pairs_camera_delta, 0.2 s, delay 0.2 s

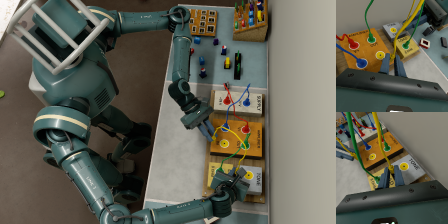R 233 205 1230, 39 -30 87, 89 37 -27, 14. L 158 88 1302, 57 80 18, -73 60 -32, 14. Base. Camera 2070, -5 -52 -85

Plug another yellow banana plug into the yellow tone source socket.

R: position x=+15 y=-1 z=+1 rotation rx=+0.0 ry=-0.1 rz=+0.0 grip=-14 | L: position x=+14 y=-2 z=+2 rotation rx=-0.4 ry=-0.2 rz=+0.2 grip=-14
